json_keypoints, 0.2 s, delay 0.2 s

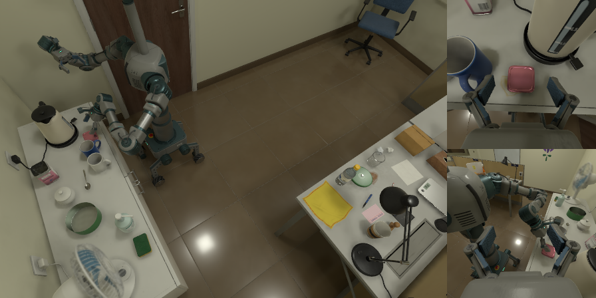R 360 -108 448, -35 91 -23, 92 38 9, 96. L 472 80 189, 70 -2 -72, -3 -100 0, 96. Base. Camera 385 1189 1398, -35 -39 -85, -81 58 7
{"right": {"points": [401.8, -217.1, 475.3, 306.5, -129.8, 442.9, 413.4, -86.1, 453.5]}, "left": {"points": [388.6, 82.6, 275.0, 470.5, 22.2, 188.9, 474.1, 138.2, 189.2]}, "base": [0.0, 0.0, 0.000]}

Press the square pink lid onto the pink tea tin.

{"right": {"points": [402.1, -217.0, 475.2, 306.7, -129.7, 442.8, 413.7, -86.1, 453.4]}, "left": {"points": [410.6, 81.4, 225.8, 492.5, 21.1, 139.7, 496.1, 137.0, 140.1]}}
